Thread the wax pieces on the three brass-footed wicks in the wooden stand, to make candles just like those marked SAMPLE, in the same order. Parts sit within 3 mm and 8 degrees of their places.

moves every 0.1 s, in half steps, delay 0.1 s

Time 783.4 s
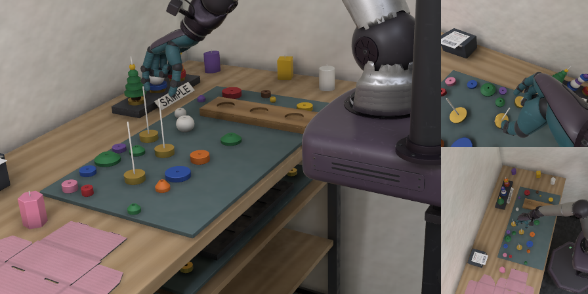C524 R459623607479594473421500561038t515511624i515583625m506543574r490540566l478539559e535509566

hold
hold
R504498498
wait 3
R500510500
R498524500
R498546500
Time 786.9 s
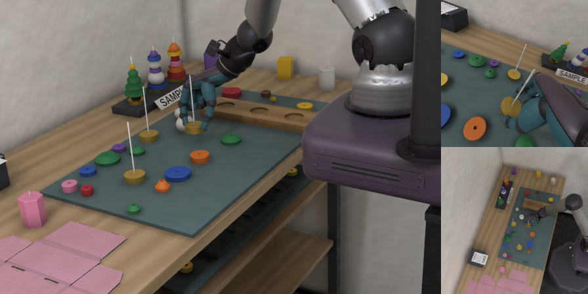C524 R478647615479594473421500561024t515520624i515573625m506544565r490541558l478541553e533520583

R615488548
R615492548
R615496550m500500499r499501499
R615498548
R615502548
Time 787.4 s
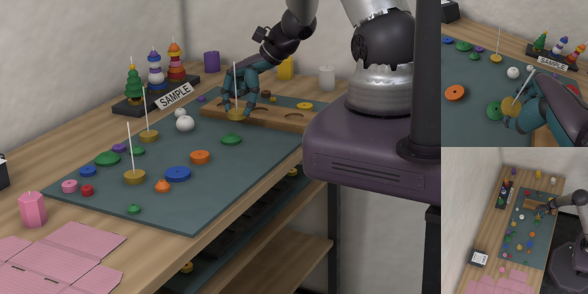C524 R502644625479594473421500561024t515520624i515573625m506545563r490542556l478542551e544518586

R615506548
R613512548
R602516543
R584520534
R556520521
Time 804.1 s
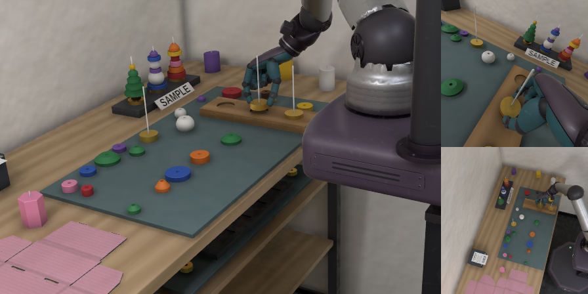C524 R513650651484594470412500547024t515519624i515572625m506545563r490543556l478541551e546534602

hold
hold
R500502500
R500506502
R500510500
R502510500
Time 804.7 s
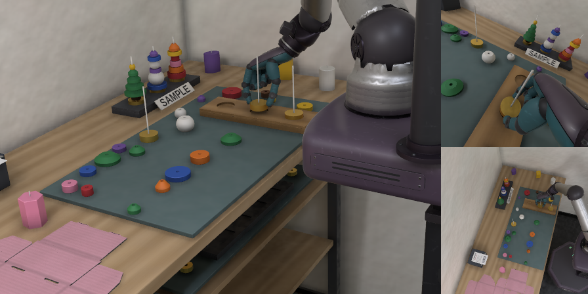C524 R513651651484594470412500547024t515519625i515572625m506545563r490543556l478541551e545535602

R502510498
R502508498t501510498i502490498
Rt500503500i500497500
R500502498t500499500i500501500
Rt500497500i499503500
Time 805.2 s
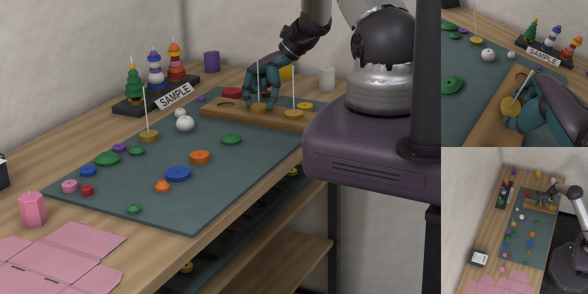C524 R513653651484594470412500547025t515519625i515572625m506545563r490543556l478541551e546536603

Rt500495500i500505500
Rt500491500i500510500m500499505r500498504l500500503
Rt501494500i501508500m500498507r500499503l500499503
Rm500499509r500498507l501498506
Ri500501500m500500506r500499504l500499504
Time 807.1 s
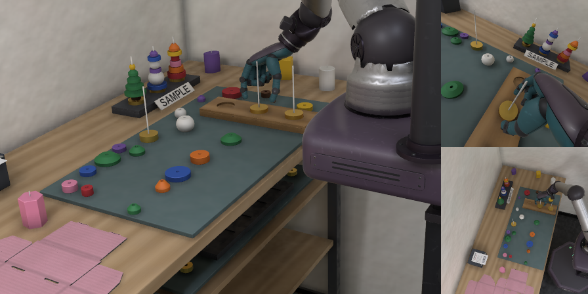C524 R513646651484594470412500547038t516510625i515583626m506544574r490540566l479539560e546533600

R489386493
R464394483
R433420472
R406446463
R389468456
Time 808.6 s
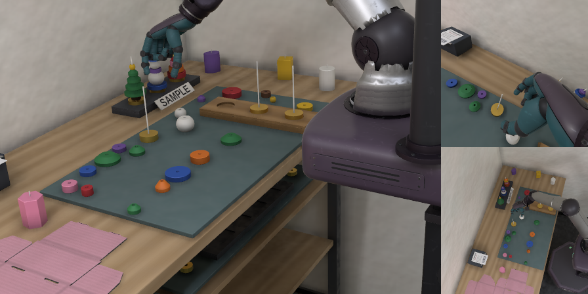C524 R455622631484594469412500547038t516510625i515583626m506544574r490540566l479539560e525519577

R462506483
R479504490
R491504495
hold
hold
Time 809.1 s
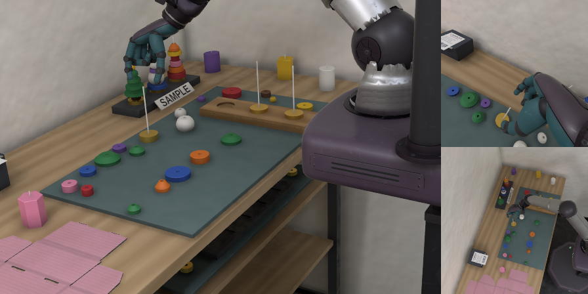C524 R448623628484594470412500547038t516510625i515583626m506544574r490540566l479539560e521521576

R502498500
hold
hold
hold
hold
R504500502
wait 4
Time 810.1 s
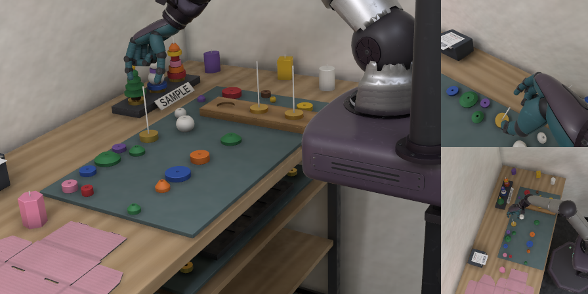C524 R448623628484594470412500547038t516510625i515583626m506544574r490540566l479539560e521521576

R500510500
R498524500
R496546500
R498566500
R500592500e480550540
R502610500e478560548
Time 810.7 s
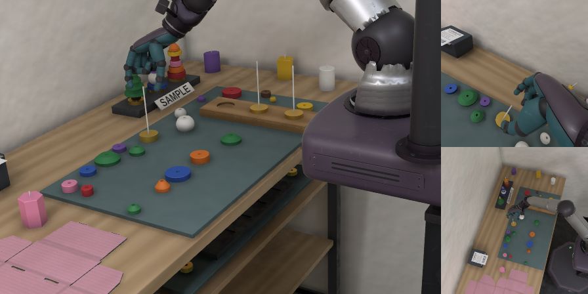C524 R448630629484594470412500547038t516510625i515583626m506544574r490540566l479539560e519525579

R502614500e481566550
R502606500t499504500i500495500e484564548
R502582500
R504558500t500504500
R502534500t500504500i500495500
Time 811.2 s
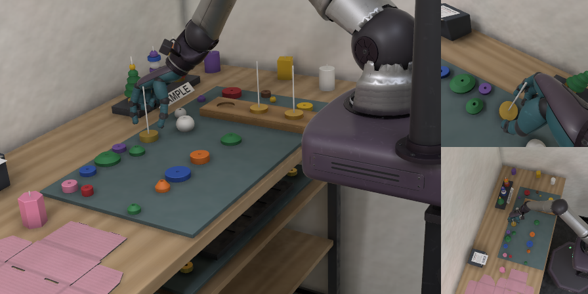C524 R448652629484594469412500547034t515513625i515580626m506544574r490540566l479539560e516537589

R502520498i500494500
R500510498t500504500
Rt500504500i500499500
Rt500505500
Rt500503499i500495499
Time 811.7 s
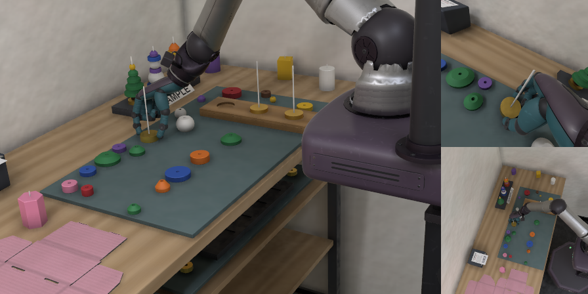C524 R448657629484594470412500547027t515517625i515574626m506544574r490540566l479539560e516541591

Rt500507499i501490499m500500498r500500498l500501498
Rt501511498i502485497m500500497r500500497l501500497
R502494500t501512498m500500497
R504486500t501514497i502486497m500500497r500500497l501500497
R506474501m500500497r500500497
R511460505m500500497l500500498
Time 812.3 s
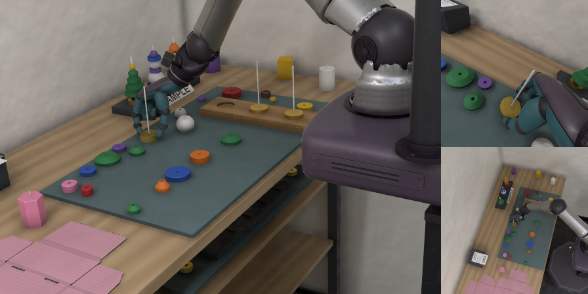C524 R448657629484594470412500547025t515518624i515572625m506544571r490540563l479539557e516540591

R524446516t501514498m500500497r500500497l500500498
R545432534
R569432552m500500497r500501497l500501498
R587444566
R595462574m500500497l500501498
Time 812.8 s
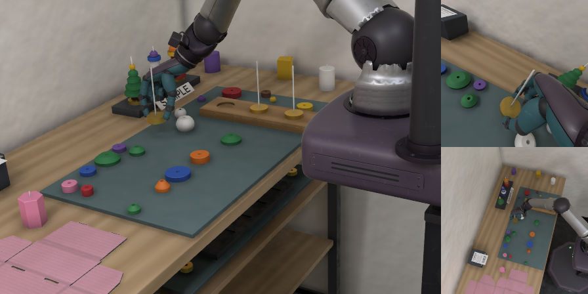C524 R454646634484594470412500547025t515518624i515572625m507544567r491540559l479539553e520533589

R600478579m500501498r499501499e537504527
R600492579
R602504579
R602514577m500501499r500501499l500501499
R600524577
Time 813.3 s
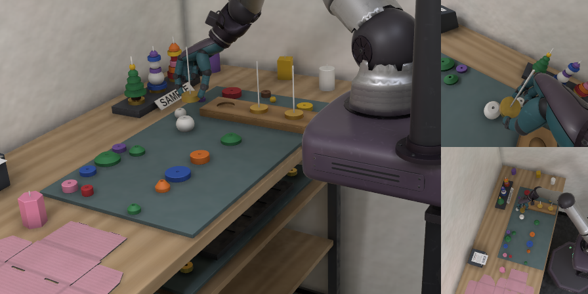C524 R474642649484594470412500547025t515518624i515572625m507545563r490541557l479541552e529534594

R589532568
R569534552
R545530534
R526524518
R513518507
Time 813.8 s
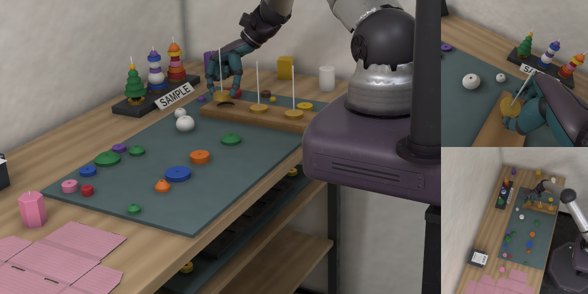C524 R492648662484594469412500547025t515518624i515572625m506545563r490542556l478541551e536542603

hold
hold
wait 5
R500498496
Rt502514498r500501499
hold
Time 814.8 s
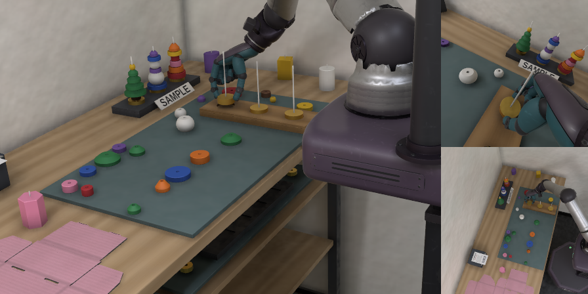C524 R493650664484594470412500547025t515518624i515572625m506545563r490542556l478541551e537544605

hold
hold
R500498500
R498500502
R498504502
R500506500
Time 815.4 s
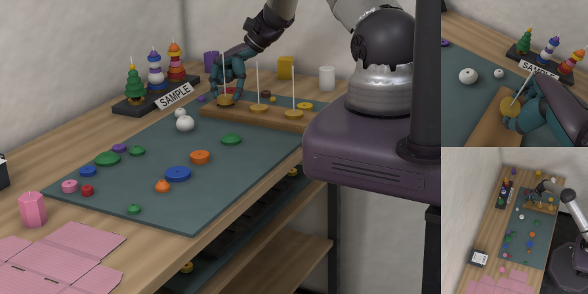C524 R493650664484594470412500547025t516518624i515572625m506545563r490543556l478541551e537544605

R502508500
R502508500e492510503
R502508498
R500508498t501511498i501490498
Rt500504500i500497500
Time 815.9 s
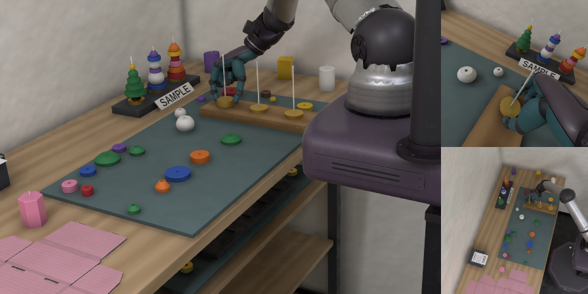C524 R493652664484594470412500547025t516518624i515572625m506545563r490543556l478541551e536545605

Rt500499500i500501500
Rt500497500i500503500
Rt500495500i500505500
Rt500491500i500510500m500499505r500498504l500499504
Rt500494500i500508500m500498507r500499503l500499503
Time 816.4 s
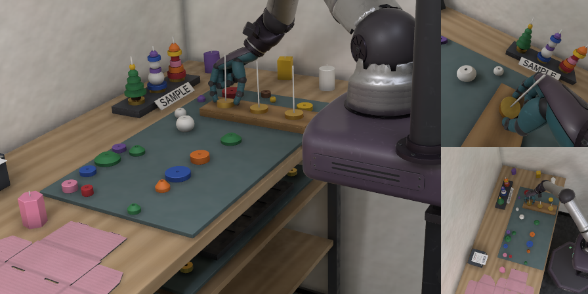C524 R493653664484594470412500547030t515515625i515575625m506545563r490543556l478541551e536546606

Rt500498500m500498507r500498507l501498506
Ri500501500m500500506r500499504l500499503
Rm500500505
Rr500500502l500500502
hold
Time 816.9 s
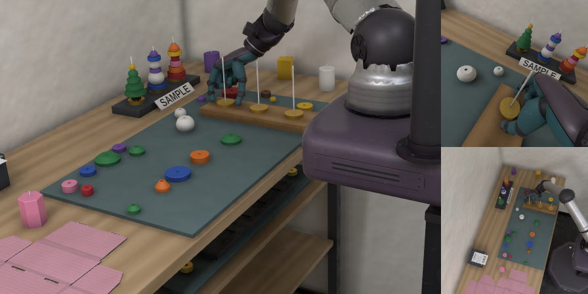C524 R493653664484594470412500547038t515511625i515583625m507544572r490540562l478539556e536546606

Rr500500502
Rr500500502l501500502
Rr500500502
R504494500
R508484503
R522478516
R539474531
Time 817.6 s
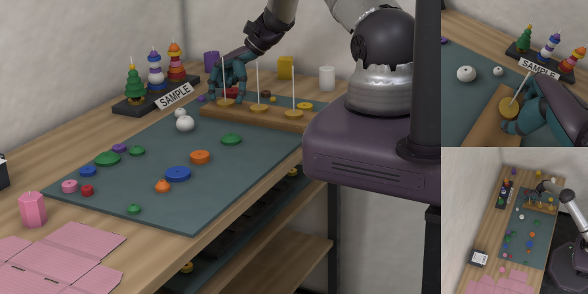C524 R493652665484594470412500547038t515511625i515583625m506543574r490540566l479539559e536546605

R559480549502500500500t500511500i500489500
R576486563t500503500i500496500
R587496574502500498500t500503500i500497500
R592502580504500498500t500503500i500496500
R585508572
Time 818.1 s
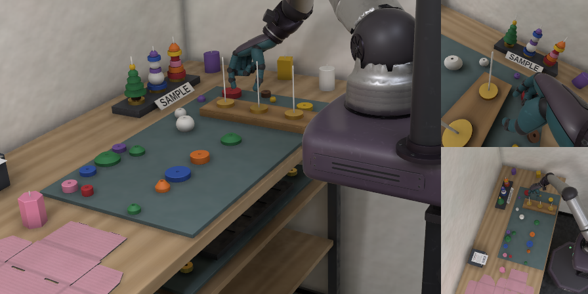C524 R507649676485594471412500547030t515515625i515578626m506543574r490540566l479539559e542549609

R570512558
R548512538t500503499i501496499
R530512521t500508498i501492498m500500498r500500499l500500499
R517508512t500502500i499500500m500500501r500500501l500499500
Ri499502501m500500501
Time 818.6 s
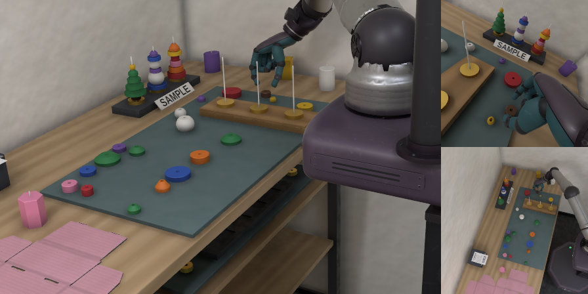C524 R519652687485595472412500547018t516523624i516568624m507543573r490540565l479539559e550560615

Rr500500501l500500501
hold
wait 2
R498508498
R496518500t500503499i501497499
R496526500t500507499i501493499m500500498r500500498l500500498e492526505
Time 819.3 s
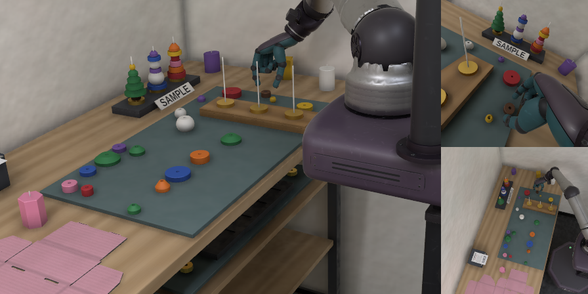C524 R520652688485595472412500547021t515522625i515572626m507543574r490540566l479539560e551561615

R498526500t500506500i500494500m499500500r499500500l500500499
R500522498
R500516498t500503500i500497500m500500501r500500501l500500501
Rt499504500i500495500
R500502498t499499500i500494500
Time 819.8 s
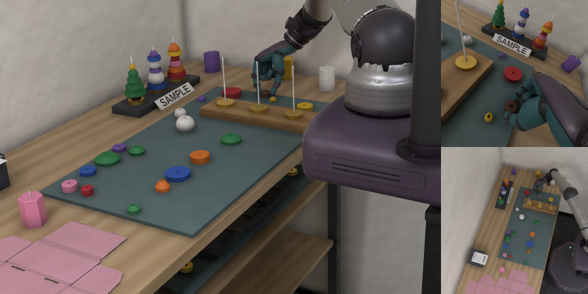C524 R519658688485595472412500547012t516528624i515566626m506543574r490540566l478539559e550566616

Rt500503499i500496499r500500499
Rt501508498i501493498m500500497r500500497l501500498
Rt501510497i501493497
Rt501511498i501492498m500500497r500500497l501501497
R502494496m500500497r500500497l501500497
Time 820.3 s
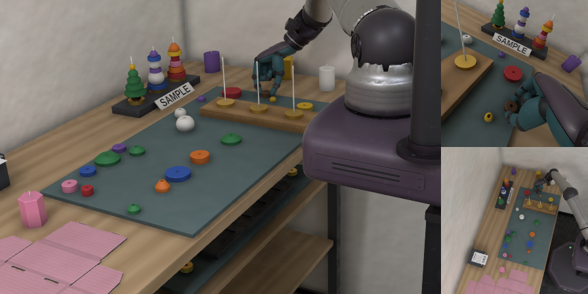C524 R519658688485595472412500547010t516529624i515564625m507543572r490540564l479539558e550566616

R502486496t500509498m500500497r500500497
R501474490m500500497r500500497l500500498
R503460484m500500497r500500497l500500498
R507442469500498500500
R515424448500496500500m500500497r500501497l500501498
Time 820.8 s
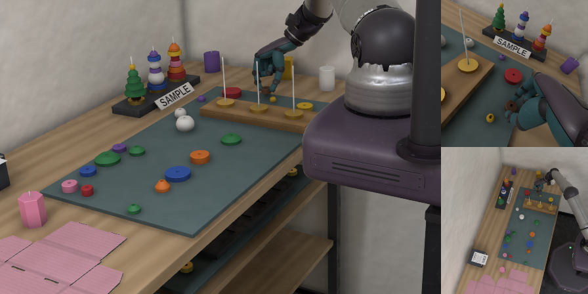C524 R519654687485595472412500547010t515529624i515565626m507544567r490540559l479539554e550563615

R522412430
R526408415500494500500m500500497l500501498
R527410405500494500500e498386438
R529416401500494500500m500501498r499501499l500501499
R531420397500494500500
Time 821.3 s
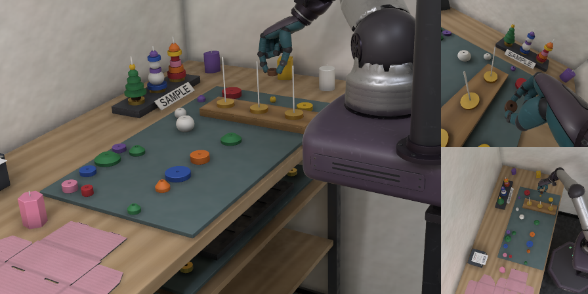C524 R524636671486595472410500544010t515529624i515565626m507544564r490541557l479541552e550540606

R532426395
R534430392498494500500m500501500r500502499
R534436390498494498500
R531448397498494498500
R526466413
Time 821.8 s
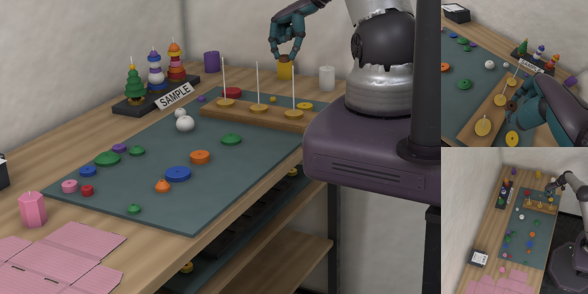C524 R530622649487595472409500541011t515529624i515565626m507545563r490543556l478541551e552520590

R520484436498496500500
R514500460
R508506479
R503506492
hold
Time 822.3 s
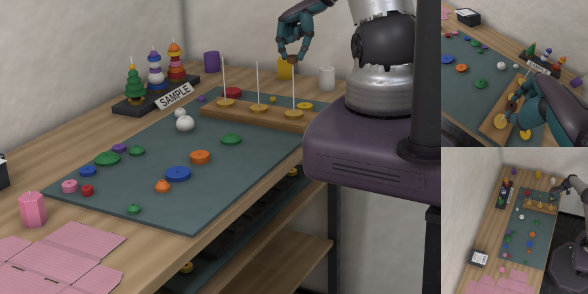C524 R533620639487595471408500539011t515529624i515565626m507545563r490543556l478541551e554513582

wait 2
R502500498
R504502498
R504506498
R502510498
R502514498
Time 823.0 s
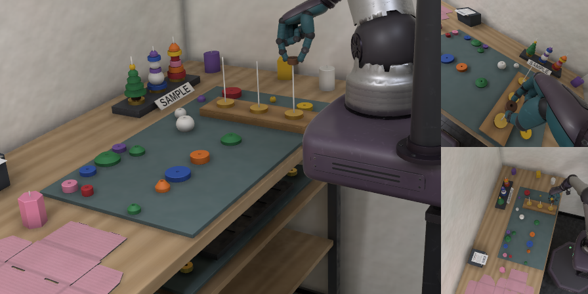C524 R533621638488595470408500539011t515529624i515565626m507545563r490543556l478541551e554514582

R502520498
R502528498
R500540498
R500562498
R502582498e494540549
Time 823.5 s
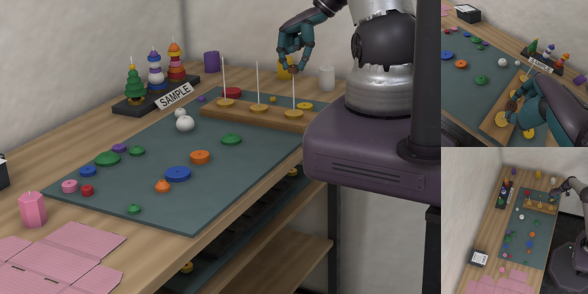C524 R533626638487595470408500539011t515529624i515565626m507545563r490543556l478541551e554516585

R502598498
R502600498
R502582498502500500500
R502560498
R502536498
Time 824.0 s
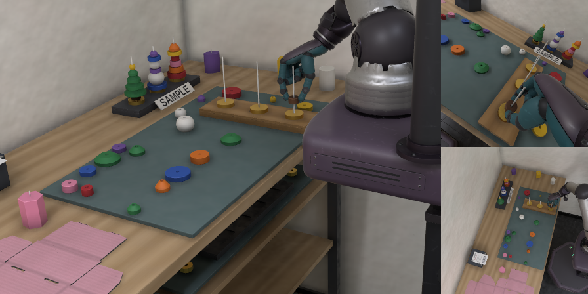C524 R533645639488595470408500539011t515529624i515565626m507545563r490543556l478541551e554525596

R500522498t501506499i501493498
R500512496t500502500i500498500
Rt500499500i500501500
Rt500497500i500504500
Rt500495500i500505500
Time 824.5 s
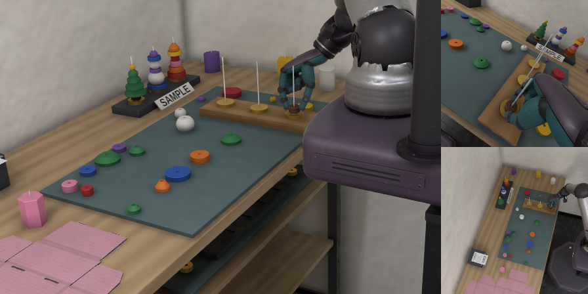C524 R533650638488595471408500539013t515528625i515566626m507545563r490543556l478541551e555529599

Rt500492500i500507500m500498503r500498503l500499502
Rt500495500i500505500m500499506r500496505l501498505
Ri500502500r500499505l500499504
Rm499500506r500499503
Rm499500506r500500502l500500502
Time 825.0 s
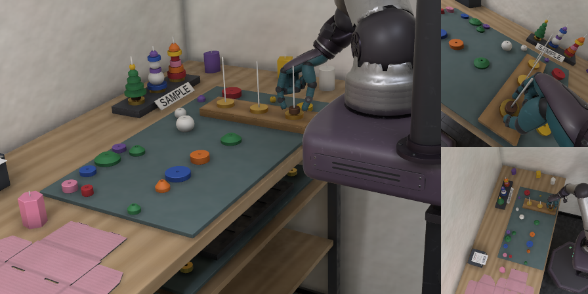C524 R533650638488595471408500539022t515521625i515573626m507544568r490541561l478540555e555529599

Rr500500502
Rr500500502
Rr500500502l500500502
Rr500500502
Rr500500502
Rr500500502l501500501
hold
R502492498t500489500i500511500
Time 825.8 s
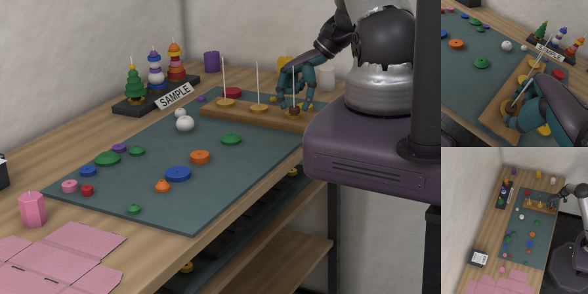C524 R533650638488595471408500539022t515521625i515573626m506544574r490540565l478540559e555529599

R502480498t500484500i500516500l500499501
R502458498
R500434498i500507499
R500410498500498500500
R502388498e492444438
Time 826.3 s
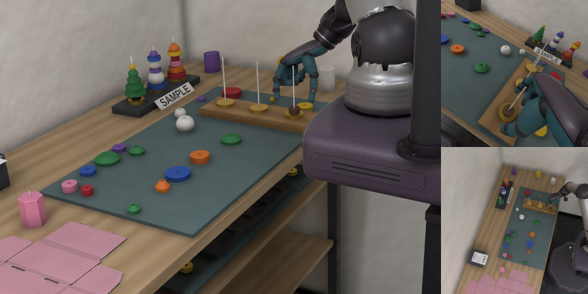C524 R533642638488595471408500539046t515506625i515588626m506544574r490540566l478539560e555525596

R487384493500496500500e488442433
R462398483500494500500e482448433
R429430470500494500500
R402466461502492500500
R385496454502492500500
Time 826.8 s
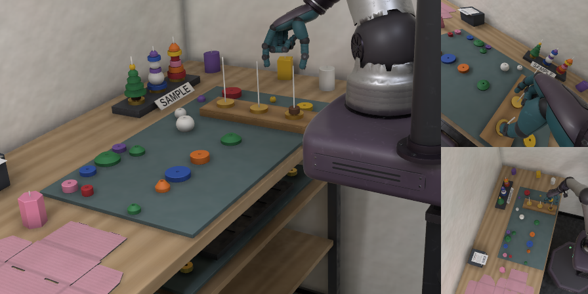C524 R526622636489595471407500536047t515505624i515589625m506544574r490540566l478539560e552514583

R377512453502492500500
R377522451500492500500
R377526451502492500500
R379530451502492500500
R379532451502492500500
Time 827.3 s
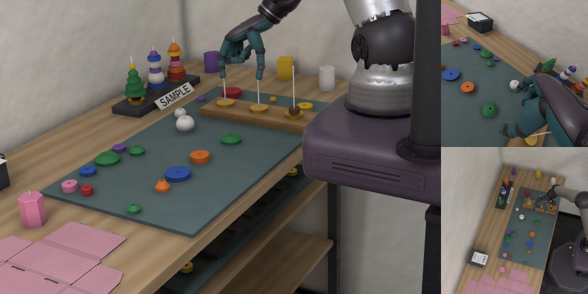C524 R500626627491595471405500530047t515505625i515589625m506544574r490540566l478539560e544513578

R381532453502492500500e446520499
R379534453502492500500e442524499
R379536453502492500500e440528502
R379536453502492502500e440530504
R383538453502492502500
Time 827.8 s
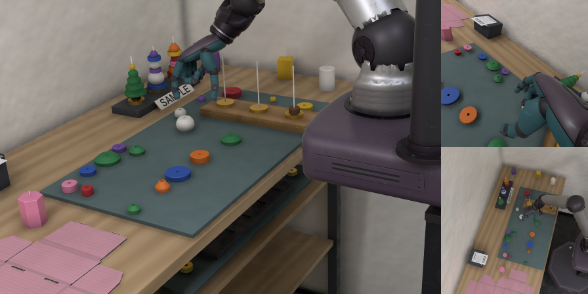C524 R474633618494596471403501524047t515505625i515589625m506544574r490540566l478539560e533517578

R383540453502492502500
R383540455502492500500
R381542455504492500500
R381542455504492500500
R383544453502492502500
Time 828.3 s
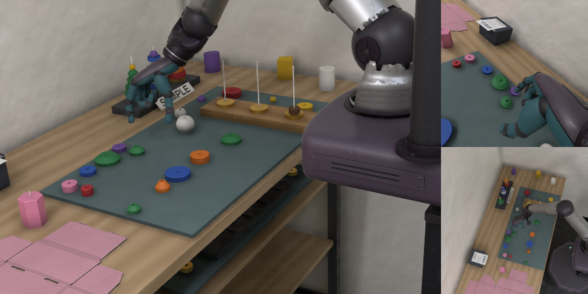C524 R449642609496596472402501518047t515505625i515589625m506544574r490540566l478539560e519525579

R396540457502494502500
R417536468502496502500
R442526477
R464518485
R479510492500498502500
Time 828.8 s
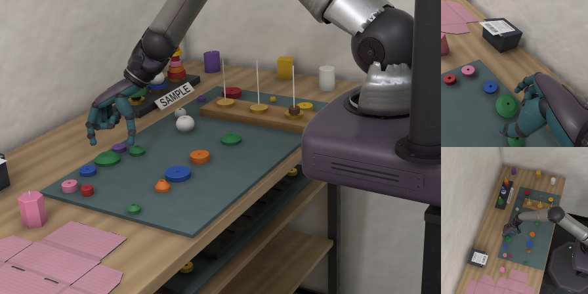C524 R430650602497596473401500514047t515505625i515589625m506544574r490540566l478539560e507536578

R492506497
hold
R502500500500500500500
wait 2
R500512500t500504500i500496500e492510497
R498524500i500494500r500500499l500500499
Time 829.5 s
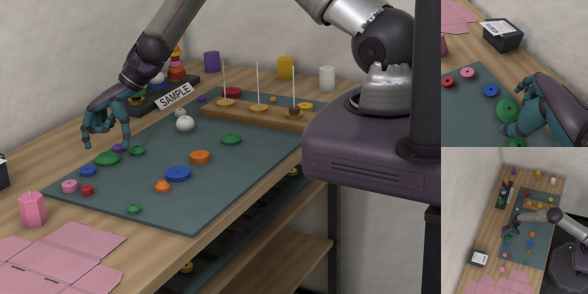C524 R428651601496596473401500514047t515505625i515589625m506544574r490540566l478539560e505538578

R498534500i500496500r500499500
R500534500t500503500i500496500r500500499
R502526500t500501500i500501500r500500501l501500500
R502518500i500501500
R502508500
